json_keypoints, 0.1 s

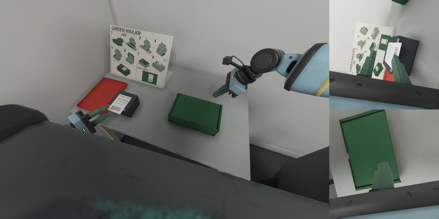R 565 -104 164, 5 42 -90, 99 -10 0, 0. L 364 362 119, 90 -41 -14, -14 1 -99, 34. Base. Head 16 55. Camera 151 20 563, 55 16 -82, 28 -96 0
{"right": {"points": [559.5, -155.0, 272.9, 555.2, -103.2, 164.3, 575.1, -105.2, 164.4]}, "left": {"points": [255.4, 411.2, 135.1, 359.7, 362.3, 91.8, 367.5, 361.5, 145.4]}, "base": [0.0, 0.0, 0.000], "head": [0.280, 0.959]}

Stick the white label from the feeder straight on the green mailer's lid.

{"right": {"points": [559.2, -154.6, 272.8, 554.8, -102.8, 164.2, 575.0, -104.9, 164.3]}, "left": {"points": [257.1, 412.7, 109.1, 361.4, 363.8, 65.8, 369.2, 363.0, 119.4]}}
